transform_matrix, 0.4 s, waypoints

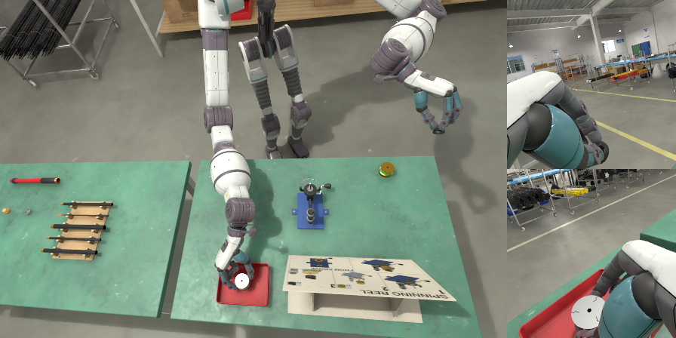R 906 -514 52, 64 10 -76, 16 -99 0, 27, tips 22 26 153, 23 89 154, 8 56 78. L 771 233 327, 61 2 -79, -63 -59 -50, 4, tips 22 -46 153, 30 -69 155, 6 -72 154. Base. Camera 1130 -372 1098, -51 4 -86, 35 92 -16
right matrix: 0.751 0.157 0.641 0.906 0.122 -0.988 0.098 -0.514 0.649 0.004 -0.761 0.052; gripper: 0.027; thumb: 0.022 0.026 0.153; index: 0.023 0.089 0.154; middle: 0.008 0.056 0.078
left matrix: 0.478 -0.633 0.609 0.771 -0.805 -0.593 0.016 0.233 0.351 -0.498 -0.793 0.327; gripper: 0.004; thumb: 0.022 -0.046 0.153; index: 0.030 -0.069 0.155; middle: 0.006 -0.072 0.154
base: 0.000 0.000 0.000

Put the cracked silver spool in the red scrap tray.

right matrix: 0.751 0.156 0.642 0.905 0.122 -0.988 0.098 -0.514 0.649 0.005 -0.761 0.041; gripper: 0.012; thumb: 0.023 0.043 0.150; index: 0.025 0.072 0.151
left matrix: 0.478 -0.633 0.609 0.771 -0.805 -0.593 0.015 0.233 0.351 -0.498 -0.793 0.327; gripper: 0.000; thumb: 0.026 -0.063 0.147; index: 0.029 -0.055 0.150; middle: 0.007 -0.069 0.153
